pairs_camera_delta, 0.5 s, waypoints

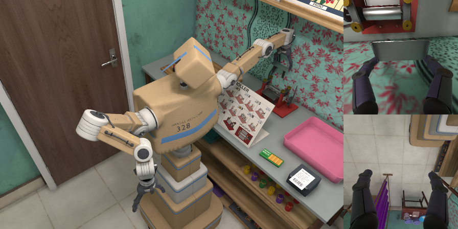R -96 365 1232, 1 72 69, 80 -42 42, 126, tips 0 -74 146, 0 74 147. L 738 -338 1916, 16 63 76, -59 -56 59, 105, tips 0 62 147, 0 -59 147. Base. Camera 1345, -2 -72 -69

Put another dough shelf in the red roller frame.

R: position x=-1 y=-1 z=+1 rotation rx=-0.1 ry=+0.1 rz=-0.1 | L: position x=-2 y=-2 z=+0 rotation rx=-0.1 ry=+0.1 rz=-0.2 grip=-15 thumb thumb_x=+0 thumb_y=-43 thumb_z=-4 index index_x=+0 index_y=+61 index_z=-13 | base forward=+11 left=+0 turn_left=+0.0
